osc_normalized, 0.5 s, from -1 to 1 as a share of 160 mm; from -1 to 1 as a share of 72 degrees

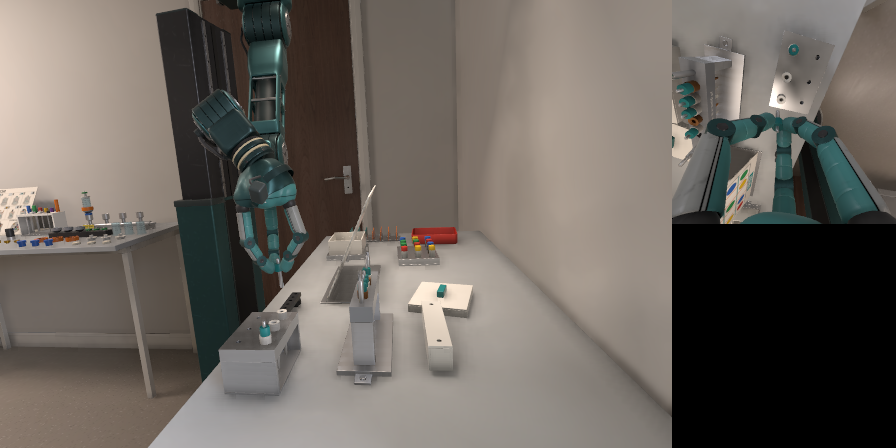R 216 -407 158, 0 0 -100, -98 20 0, 6, tips 0 -21 151, 5 3 154, -6 3 153. Base. Camera 459 -938 317, -25 95 -18, 97 24 -7

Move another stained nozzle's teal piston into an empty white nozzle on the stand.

[-0.012, -0.005, -0.065, 0.000, 0.000, 0.000, 0.86, 0.000, 0.000, 0.000, 0.000, 0.000, 0.000, 0.000, 0.000, 0.000, 0.000, 0.000, 0.000]
